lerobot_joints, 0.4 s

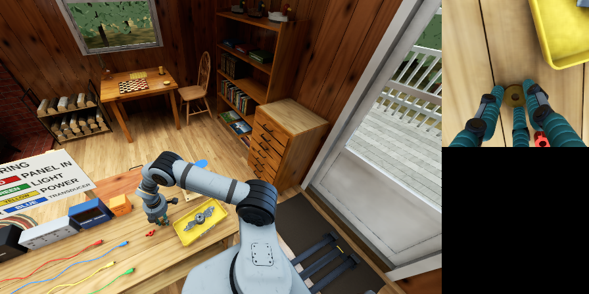R joints 28 -73 76 76 -8 32 -89, 501 230 15, 0 0 -100, -81 -58 0, 31. Torso joints 865. Camera 14 133 924, 65 -32 -69, -44 -90 0
{"j1.pos": 27.6, "j2.pos": -72.7, "j3.pos": 75.7, "j4.pos": 76.4, "j5.pos": -8.3, "j6.pos": 32.2, "j7.pos": -88.8, "grip.pos": 24, "t1.pos": 865.2}

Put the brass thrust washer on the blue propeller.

{"j1.pos": 29.2, "j2.pos": -73.9, "j3.pos": 68.4, "j4.pos": 80.8, "j5.pos": -9.2, "j6.pos": 35.5, "j7.pos": -89.1, "grip.pos": 18, "t1.pos": 865.3}
